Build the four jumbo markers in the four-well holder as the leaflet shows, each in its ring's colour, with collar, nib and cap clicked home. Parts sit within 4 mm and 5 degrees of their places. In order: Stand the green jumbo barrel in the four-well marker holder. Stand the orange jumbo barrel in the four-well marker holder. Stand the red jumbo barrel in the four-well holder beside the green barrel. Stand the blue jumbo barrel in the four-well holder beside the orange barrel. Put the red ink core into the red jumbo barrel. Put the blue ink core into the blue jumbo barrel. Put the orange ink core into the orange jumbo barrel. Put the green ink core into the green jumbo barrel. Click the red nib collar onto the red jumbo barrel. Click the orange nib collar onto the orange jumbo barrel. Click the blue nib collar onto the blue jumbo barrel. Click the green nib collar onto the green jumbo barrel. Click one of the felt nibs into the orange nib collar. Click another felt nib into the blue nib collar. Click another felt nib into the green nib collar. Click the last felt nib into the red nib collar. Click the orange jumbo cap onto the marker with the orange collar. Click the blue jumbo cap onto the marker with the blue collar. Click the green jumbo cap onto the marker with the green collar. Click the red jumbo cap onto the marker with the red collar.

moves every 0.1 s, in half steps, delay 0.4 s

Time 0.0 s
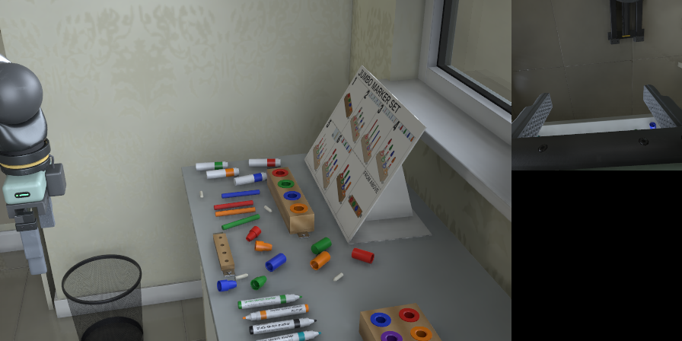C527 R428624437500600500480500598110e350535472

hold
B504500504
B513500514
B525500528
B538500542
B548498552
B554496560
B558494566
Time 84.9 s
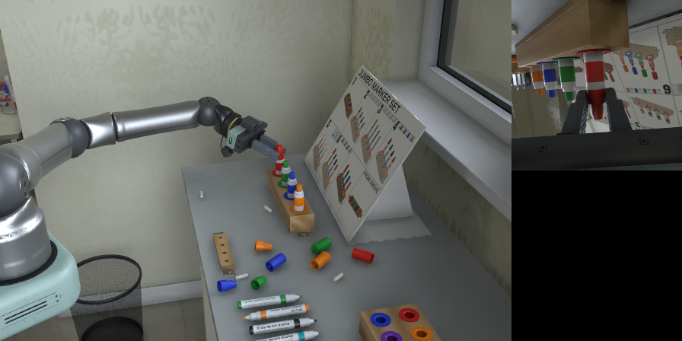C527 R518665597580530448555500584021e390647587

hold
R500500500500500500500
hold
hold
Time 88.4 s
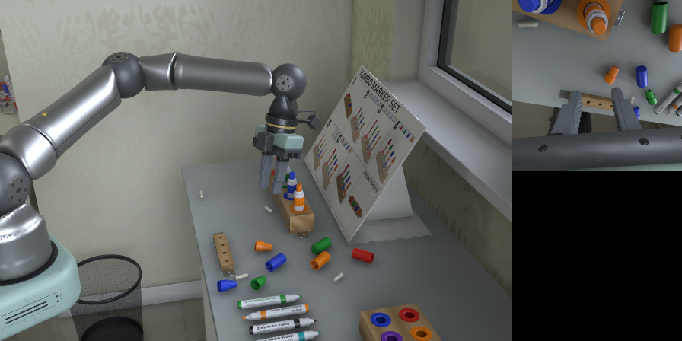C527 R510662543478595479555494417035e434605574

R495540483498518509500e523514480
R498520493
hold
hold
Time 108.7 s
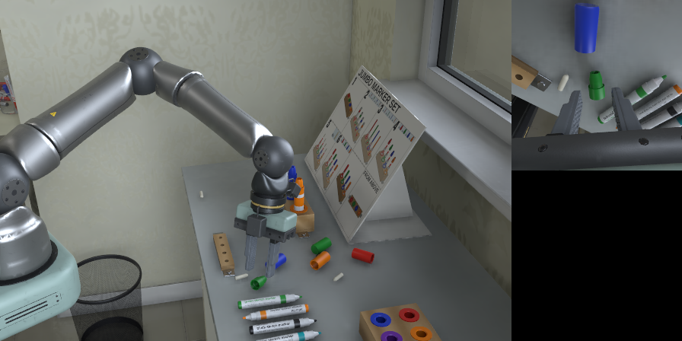C527 R504682499487597479586500449035e444600566

R497526495
R498524496
R498520496
R498514496
R500508497
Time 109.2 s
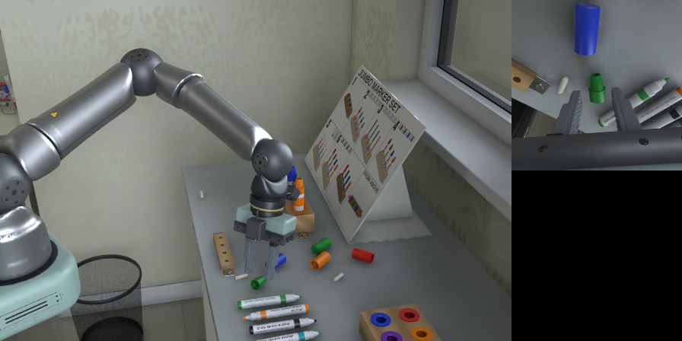C527 R504683499487597479586500449035e444600566

hold
R500502500
R500500500500498500465
R500500500
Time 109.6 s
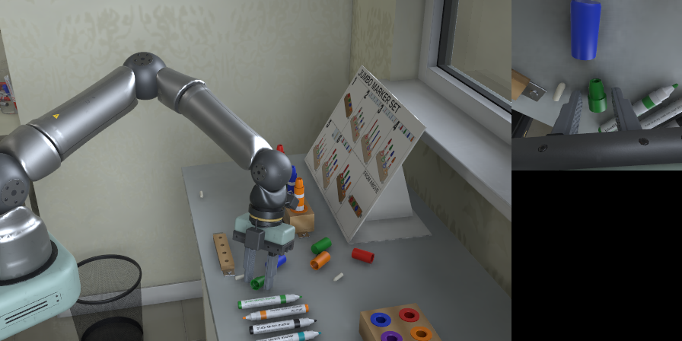C527 R503688498487597479586500449035e445602565

R500500500500500500500
hold
hold
hold
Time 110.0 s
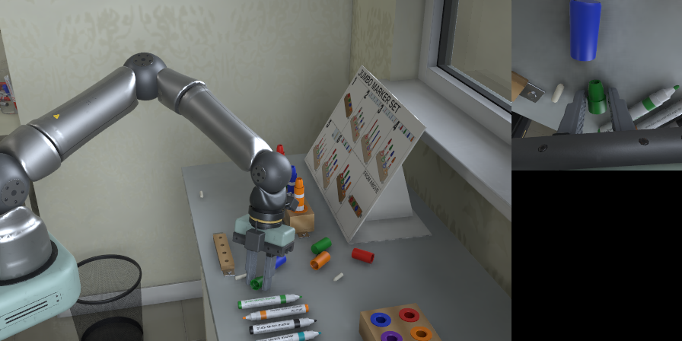C527 R503689498488597479586500449021e445602565

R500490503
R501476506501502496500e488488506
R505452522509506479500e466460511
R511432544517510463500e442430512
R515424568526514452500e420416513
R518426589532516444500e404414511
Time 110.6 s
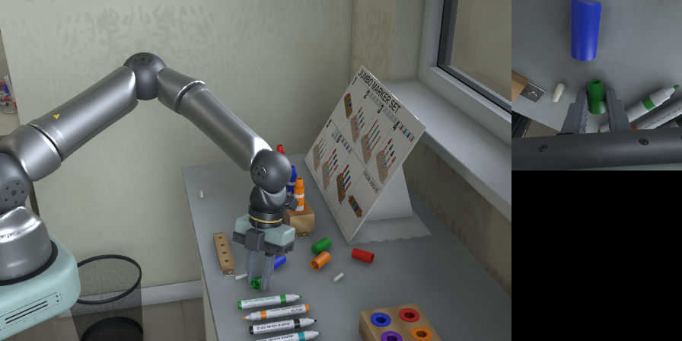C527 R503688498488597479586500449021e445602565

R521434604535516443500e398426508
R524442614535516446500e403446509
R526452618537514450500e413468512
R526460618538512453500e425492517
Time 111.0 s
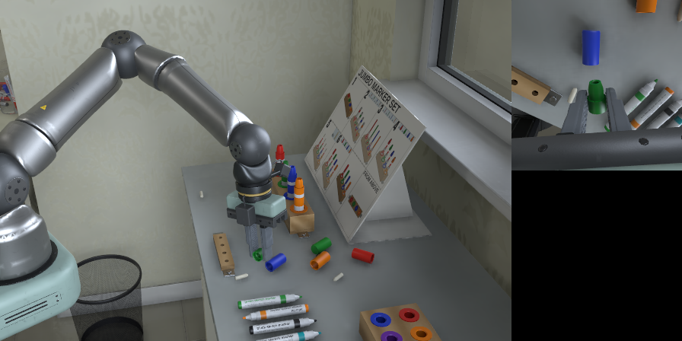C527 R506675508512599491580485442021e433589568

R526470615538510456500e438518527
R524476611538508459500e446542536
R521482604537506460500e453564542
R521488599538504462500e460584547
